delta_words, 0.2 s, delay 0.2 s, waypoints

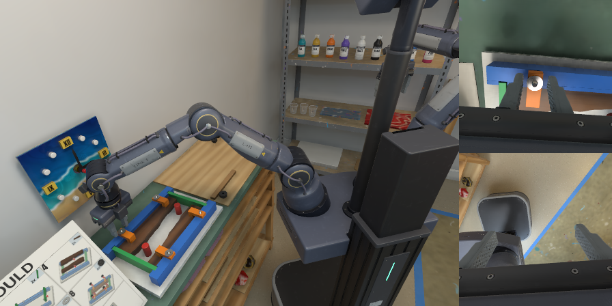R 628 455 1048, 0 100 0, 98 0 20, 110. L -397 644 569, -9 99 6, 46 -1 89, 33. Base. Camera 1591, -4 56 83, 100 7 0

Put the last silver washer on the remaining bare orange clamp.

R right 1 tipaway 0 L right 40 up 22 away 45 tipaway 0 B500500500
